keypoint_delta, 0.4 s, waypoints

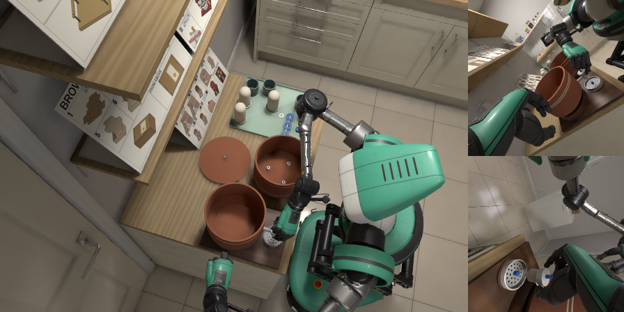R 149 1427 395, -49 87 4, -5 2 -100, 24, tips 15 19 125, 15 74 125, 7 43 68, -10 41 59, -22 40 54. L -40 1311 238, -11 95 29, -24 26 -94, 24, tips 15 -27 124, 24 -66 126, 7 -66 125, -10 -41 66, -22 -39 60. Base. Camera 1556, 0 90 43, 100 0 0

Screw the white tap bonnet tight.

R487499541499500405548499434t500506500i500496500m500500506r500499507l501499505 L500499500499502495501500503t500500500i500500500m500499500r500500499l500500500 B500500500
